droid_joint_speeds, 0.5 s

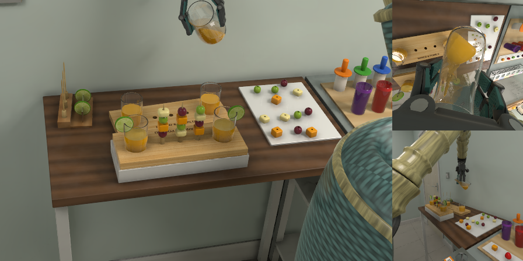R joints 138 11 35 76 -27 -99 73, 758 -110 283, -39 -15 -91, -60 -71 37, 75. Torso joints 539. Base. Camera -300 770 955, 62 -51 -59, -60 -80 7

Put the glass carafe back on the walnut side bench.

[-0.13, -0.15, 0.26, -0.29, 0.39, -0.15, 0.10, 0.45, 0.001, 0.000, 0.000, 0.000]
